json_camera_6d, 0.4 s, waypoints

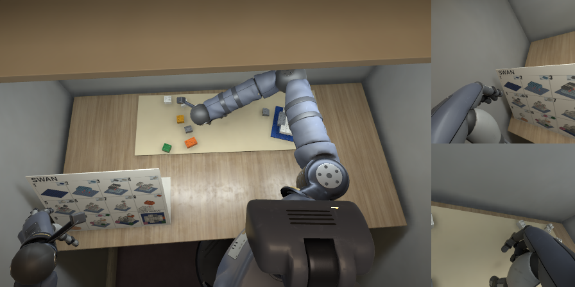R -8 -113 1126, -2 38 93, 55 -77 32, 30, tips 15 16 125, 15 78 126, 6 44 74, -10 40 66, -21 40 59. L -415 225 718, -2 37 93, 74 63 -24, 96, tips 15 12 123, 21 -106 124, 4 -106 125, -13 -107 122, -28 -104 102. Camera 1098, 2 -37 -93
{"right": {"position": [-0.008, -0.113, 1.126], "rotation": [-0.833, -0.517, 0.195, 0.553, -0.768, 0.323], "gripper": 0.030, "thumb": [0.015, 0.016, 0.125], "index": [0.015, 0.078, 0.126], "middle": [0.006, 0.044, 0.074], "ring": [-0.010, 0.040, 0.066], "little": [-0.021, 0.040, 0.059]}, "left": {"position": [-0.415, 0.225, 0.718], "rotation": [0.675, -0.679, 0.288, 0.738, 0.631, -0.240], "gripper": 0.096, "thumb": [0.015, 0.012, 0.123], "index": [0.021, -0.106, 0.124], "middle": [0.004, -0.106, 0.125], "ring": [-0.013, -0.107, 0.122], "little": [-0.028, -0.104, 0.102]}}

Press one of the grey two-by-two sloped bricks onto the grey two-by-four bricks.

{"right": {"position": [-0.092, -0.097, 1.125], "rotation": [-0.498, -0.808, 0.314, 0.867, -0.458, 0.197], "gripper": 0.030, "thumb": [0.015, 0.016, 0.125], "index": [0.015, 0.078, 0.126], "middle": [0.006, 0.044, 0.074], "ring": [-0.010, 0.040, 0.066], "little": [-0.021, 0.040, 0.059]}, "left": {"position": [-0.416, 0.226, 0.718], "rotation": [0.675, -0.680, 0.286, 0.737, 0.632, -0.240], "gripper": 0.096, "thumb": [0.015, 0.012, 0.123], "index": [0.021, -0.106, 0.124], "middle": [0.004, -0.106, 0.125], "ring": [-0.013, -0.107, 0.122], "little": [-0.028, -0.104, 0.102]}}
